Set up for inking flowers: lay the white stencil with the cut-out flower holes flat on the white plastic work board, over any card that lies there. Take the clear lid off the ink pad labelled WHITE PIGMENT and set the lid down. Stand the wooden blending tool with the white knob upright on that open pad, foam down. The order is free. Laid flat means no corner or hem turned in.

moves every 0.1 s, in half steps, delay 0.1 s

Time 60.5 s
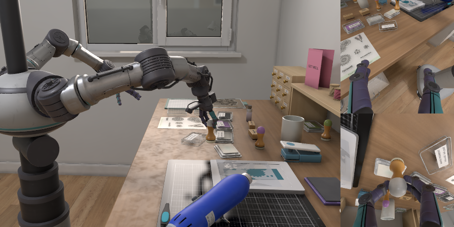C516 R537579494529594517451500587019t500484596i508515597m492515596e490530446 L457574556559564452432508427083t500550597i508450597m492451597e389518556

R554512503501508497500
R532522501
R516514500
R504504500
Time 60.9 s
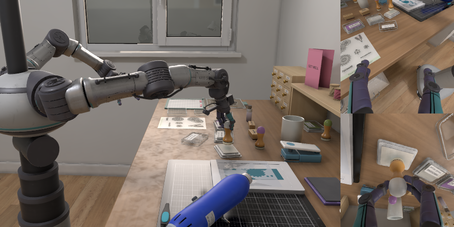C516 R547582494530594516455500589019t500484596i508515597m492515596e490537454 L457574556559564452432508427083t500550597i508450597m492451597e389518556

hold
hold
hold
hold
R496504497
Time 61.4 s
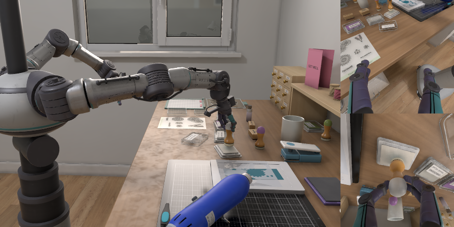C516 R548583494531594515455500589019t500484596i508515597m492515596e489538455 L457574556559564452432508427083t500550597i508450597m492451597e389518556

R494508497
R495510498
R496510497
R496510497
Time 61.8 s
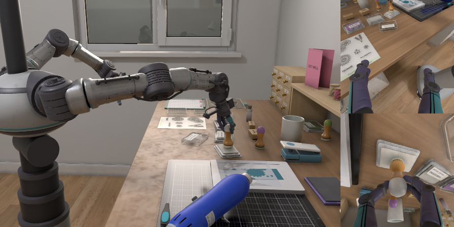C516 R547585494531594515455500589019t500484596i508515597m492515596e490537453 L457574556559564452432508427083t500550597i508450597m492451597e389518556

R499508498
R500506500
hold
Rm500490497
